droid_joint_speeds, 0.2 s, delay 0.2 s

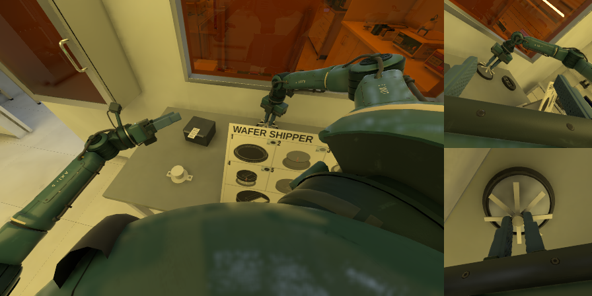R joints 86 68 -116 63 -76 63 -107, 449 -562 903, 1 1 -100, -99 -15 -1, 17. L joints 52 17 -63 77 -35 41 -58, 490 -127 1105, -3 -100 9, -84 8 54, 110. Torso joints 485. Base. Head -34 51. Camera 93 -43 1407, 53 -35 -77, -56 -83 0

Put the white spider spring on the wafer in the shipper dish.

[0.00, 0.00, 0.00, 0.00, 0.00, 0.00, 0.00, 0.87, 0.00, 0.00, 0.00, 0.00, 0.00, 0.00, 0.00, 0.00, 0.000, 0.000, 0.000, 0.00, 0.00, 0.00]
